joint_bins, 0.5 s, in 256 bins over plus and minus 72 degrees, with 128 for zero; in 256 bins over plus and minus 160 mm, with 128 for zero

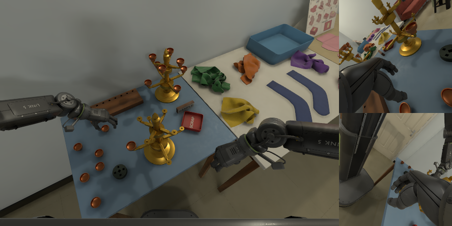R joints 78 71 -114 128 -81 42 116, 293 -181 182, 0 0 -100, -26 97 0, 20, tips 13 23 105, 20 56 105, 5 56 106, -8 34 55, -18 33 50. L joints 76 56 -116 79 -41 37 93, 487 281 115, 0 0 -100, -25 97 0, 54, tips 13 -6 105, 20 -73 106, 6 -73 106, -8 -34 55, -18 -32 50. Torso joints 871. Base. Head 0 54. Camera 126 0 731, 58 0 -81, 0 -100 0

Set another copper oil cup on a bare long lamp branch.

128 128 128 128 128 128 128 66 128 128 128 128 128 128 128 128 128 128 128 128 128 128 128 110 117 140 96 143 128 120 172 128 128 128 128 128 128 128 128 128 128 128 128 128 128 128 128 128 128 128 128 128
